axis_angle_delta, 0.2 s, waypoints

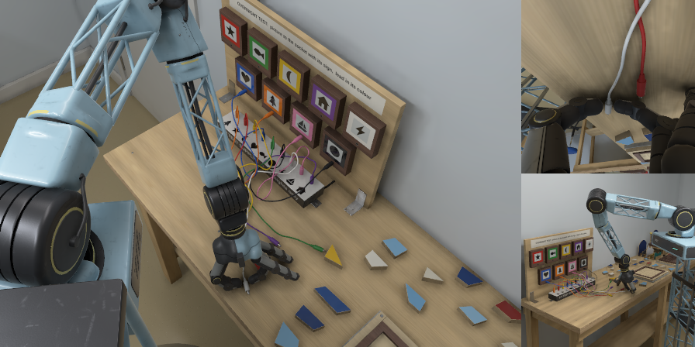R 215 -299 5, -33 -11 -94, 16 -99 6, 16, tips 0 -20 157, 30 124 157, 0 19 160, -30 123 159. Base. Camera -302 -284 1156, 60 -6 -80, -10 -99 0

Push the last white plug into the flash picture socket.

position: 0.1 0.0 0.0; rotation: -0.78 -0.53 -0.35 0.2; gripper: 1.8; thumb: 0.0 -0.1 0.1; middle: 0.0 0.0 0.0; ring: 0.0 0.2 -0.2
